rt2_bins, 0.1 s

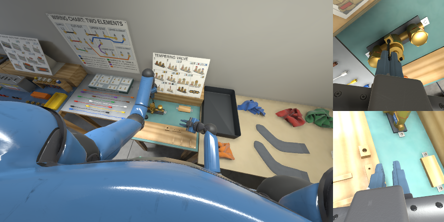R 443 -40 130, 36 69 -63, 93 -17 34, 18. L 612 228 165, 0 0 -100, -69 -73 0, 4. Base. Head 11 60. Camera 96 13 882, 49 9 -87, 19 -98 0

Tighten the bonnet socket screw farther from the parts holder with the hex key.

0 128 128 128 128 128 128 207 128 128 129 128 128 170 254 128 128 128 128 128
